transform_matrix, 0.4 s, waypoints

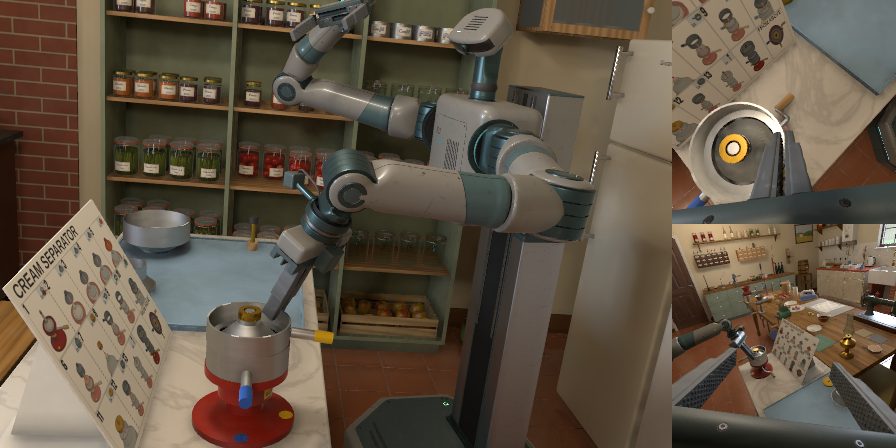R 464 -52 598, 55 77 -32, 73 -63 -27, 128. L 633 572 170, 30 -33 -90, -72 -69 2, 4. Base. Camera 801 1526 601, -25 -93 -28, -97 23 9
right matrix: 0.411 0.730 0.546 0.464 0.091 -0.629 0.772 -0.052 0.907 -0.268 -0.325 0.598; gripper: 0.128
left matrix: 0.627 -0.720 0.297 0.633 -0.640 -0.693 -0.332 0.572 0.445 0.018 -0.895 0.170; gripper: 0.004
base: 0.000 0.000 0.000

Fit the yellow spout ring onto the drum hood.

right matrix: 0.410 0.730 0.547 0.464 0.090 -0.629 0.772 -0.052 0.907 -0.268 -0.324 0.598
left matrix: 0.628 -0.720 0.295 0.632 -0.639 -0.693 -0.333 0.572 0.445 0.021 -0.895 0.168; gripper: 0.018
